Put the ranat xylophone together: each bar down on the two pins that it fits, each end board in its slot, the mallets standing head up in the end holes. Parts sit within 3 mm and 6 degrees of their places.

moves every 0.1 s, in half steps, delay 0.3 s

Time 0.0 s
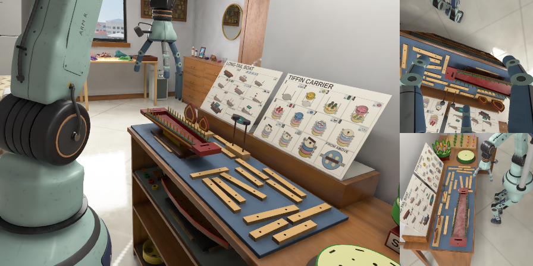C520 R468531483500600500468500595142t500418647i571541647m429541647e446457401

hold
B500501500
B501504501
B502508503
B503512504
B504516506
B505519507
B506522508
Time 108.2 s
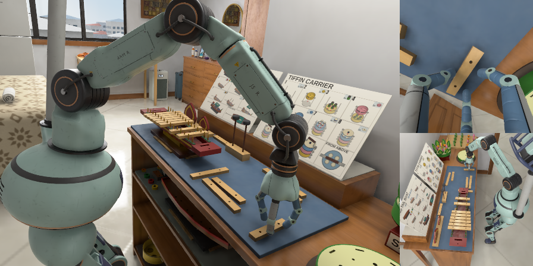C520 R552614404500600500555500416048t500468647i528516647m473516647e491496432

hold
hold
hold
Rt500509500i492495500m507495500
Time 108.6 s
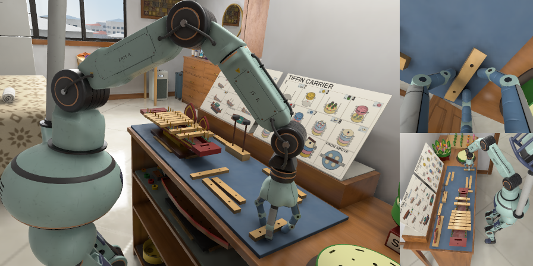C520 R552617404500600500555500416048t500468647i528516647m473516647e492497431

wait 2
Rt500503500
Rt500505499i496497498m504497499
Rt500506499i495496498m505496499
Rt500508498i494495497m505495499
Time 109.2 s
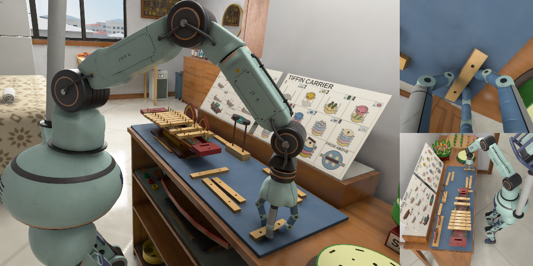C520 R552617404500600500555500416034t500475647i521513647m479513647e492497431

Rt500509497i495494497m504495499
Rt500509496i497493498m503494499
Rt500510495i500493499m501494498
hold
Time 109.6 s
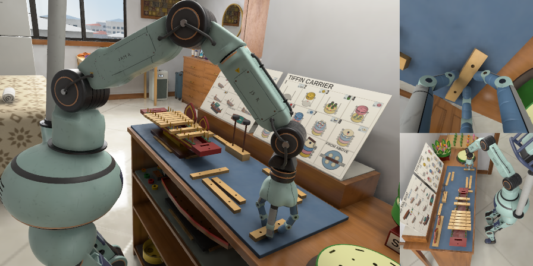C520 R552617404500600500555500416029t500476648i518512646m482512647e492497431

hold
R492482516
R483464536
R470458562
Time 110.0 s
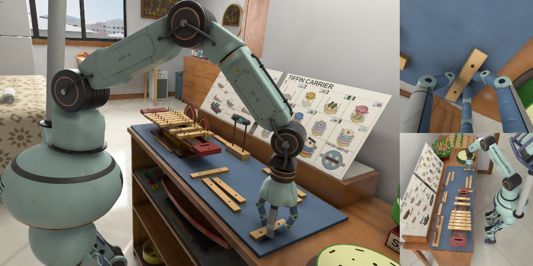C520 R552617404500600500555500416028t500476647i518511646m482512647e492497431

R462462581
R459466588502502501500
R458468590
R457468592501502503500
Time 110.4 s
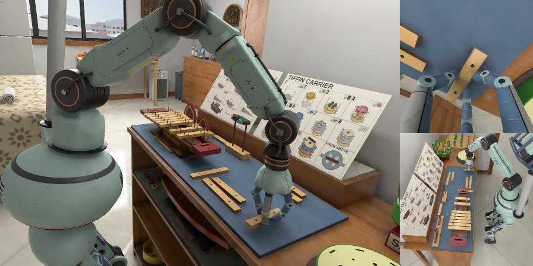C520 R547610414501600500555499416028t500476647i518511646m482512646e486486439

R457470592
R458470595502502501500
R458472590
R458472590
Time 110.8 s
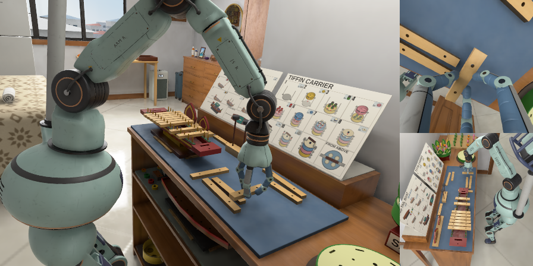C520 R539604431501600499554499416028t500476647i518511646m482512646e480478448

R457470592502502501500
R457470592
R457472592
R457472592502502501500
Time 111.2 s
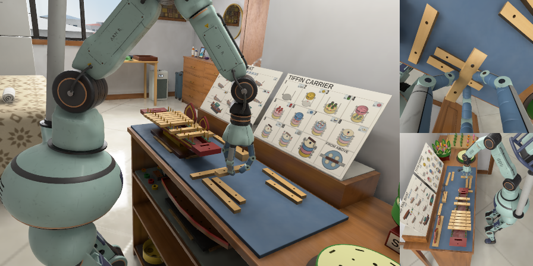C520 R528596454501600500553499415028t500476647i518511646m482512646e468468460

R457472592
R457472592
R459472593
R459476593502502501500
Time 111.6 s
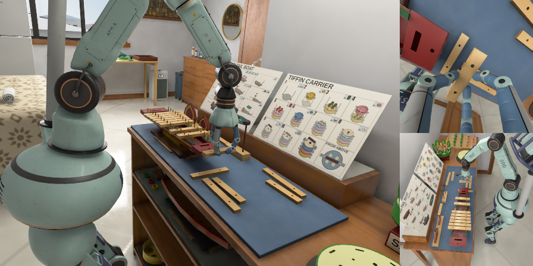C520 R518590474501600500551499414028t500476647i518511646m482512646e458463467

R459480588
R469492566
R481504543
R491508520
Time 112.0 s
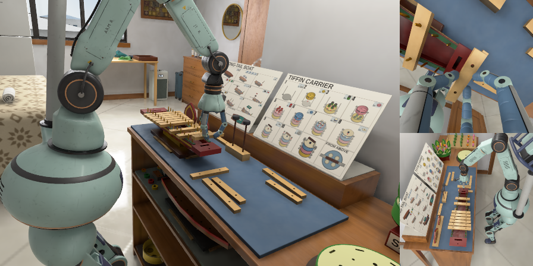C520 R510585492501600500551499414028t500476647i518511646m482512646e452461471

R498506506
R500506500
R500506500
hold
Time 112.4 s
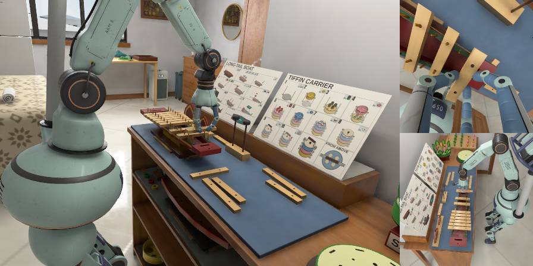C520 R505585503500600500551500414028t500476647i518511646m482512646e451461474

hold
hold
hold
hold
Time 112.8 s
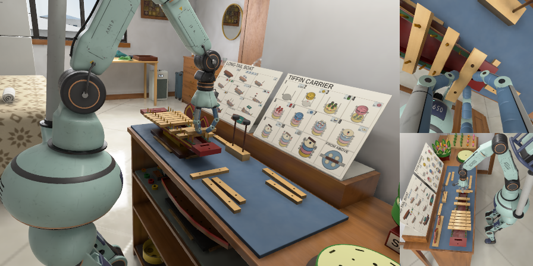C520 R505586503500600500551500414028t500476647i518511646m482512646e451461474

R501506498501504498500
R501510498
R498514499499502497500
R500516500
R500520500
R500524500
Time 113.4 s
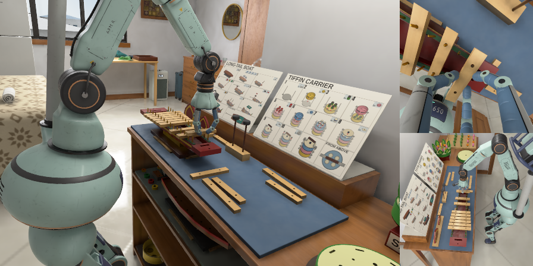C520 R505587502501600501549500413028t500476647i518511646m482512646e452461474

R500528500
R500526500
R500516500
hold
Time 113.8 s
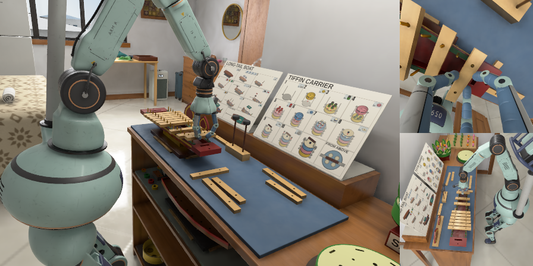C520 R505593502502600500549499413028t500476647i518511646m482512646e455463476

R500500500
hold
Rt500501500i502500500m498500500
Ri501500500m499500500
Rt500499500i501500500m499500500
R501500498t500498499i502501500m498501500
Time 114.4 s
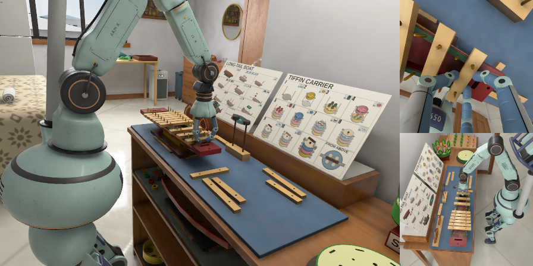C520 R505595502502600500549499413028t500476647i518511646m482512646e456464477

Rt500495499i504502500m496502500
R501500498t500492499i509504500m491504500
R501496498t500494500
R501482498t500498500m495502500
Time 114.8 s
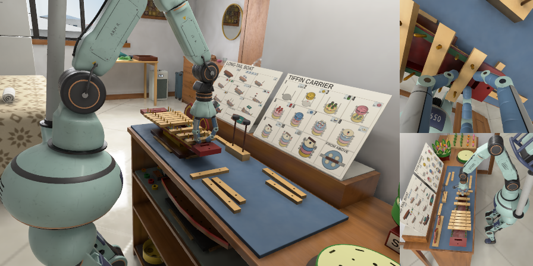C520 R505595502502600500549499413033t500473647i519513646m481513646e456464477

R502468494500496500500m498500500
R510462478500478500500
R520464460499462502500
R525482449499452502500
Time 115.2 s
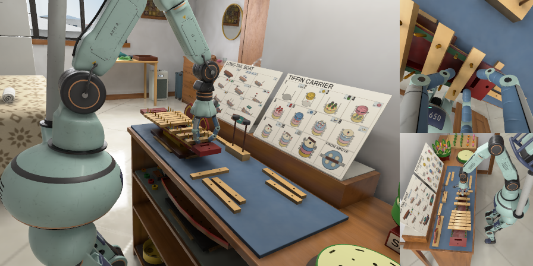C520 R505592502502600500549499413048t500467646i527516646m473516646e454462475

R530500445497446501500
R531514444497444501500
R529520443498446499500
R529524443498446499500
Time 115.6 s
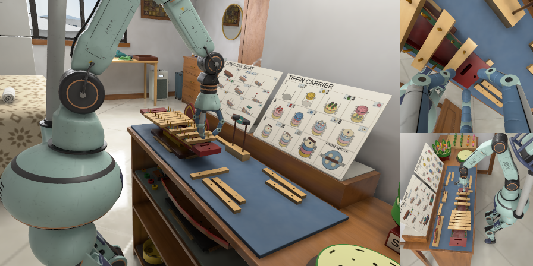C520 R510587493501600501573500432048t500468646i528516646m473516647e454461471

R528526444499444502500
R528530444499444502500
R529532443498446499500
R529534443498444499500
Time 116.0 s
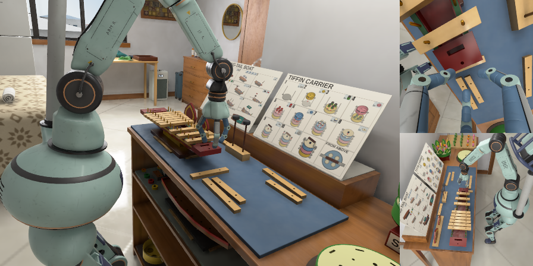C520 R516591480501600501595499468048t500468646i528516646m473516647e461464468

R528536444498444499500
R527540446498448499500
R525546449498450499500
R519546465498464499500
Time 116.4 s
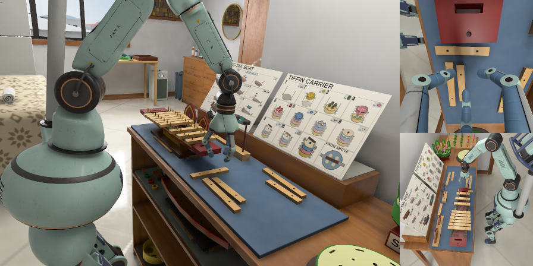C520 R523598468500600501600500509048t500468646i528516646m473516647e469469464

R510540482498482499500
R503524492500494500500
R501508498500498500500
hold
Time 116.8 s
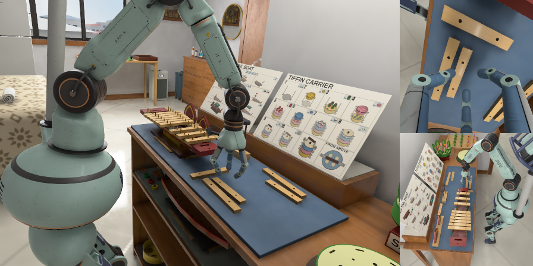C520 R528608459500600500592500539048t500468646i528516646m473516647e477476461

hold
hold
hold
hold
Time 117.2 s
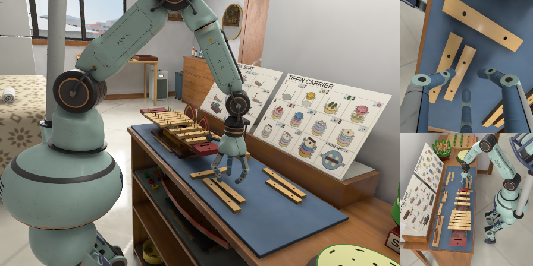C520 R528610458500600500591500541048t500468646i528516646m473516647e478476461

R497506501
R497512501
R497522501
R502526501
R508518506
R515506510
